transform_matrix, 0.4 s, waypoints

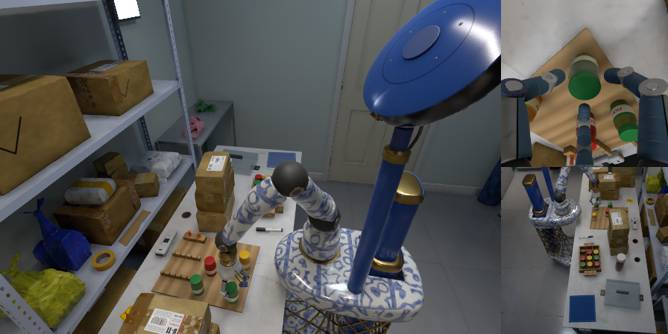R 375 184 99, 0 0 -100, 94 34 1, 56, tips 0 -36 146, 32 18 146, -32 18 146. Base. Camera 145 749 1041, 20 -81 -56, -98 -21 -3
matrix: -0.344 0.939 0.005 0.375 0.939 0.344 0.005 0.184 0.003 0.006 -1.000 0.099; gripper: 0.056; thumb: 0.000 -0.036 0.146; index: 0.032 0.018 0.146; middle: -0.032 0.018 0.146
base: 0.000 0.000 0.000

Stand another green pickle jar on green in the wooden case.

matrix: -0.345 0.939 0.006 0.375 0.939 0.345 0.006 0.183 0.004 0.008 -1.000 0.092; thumb: 0.000 -0.035 0.146; index: 0.031 0.017 0.146; middle: -0.031 0.018 0.146
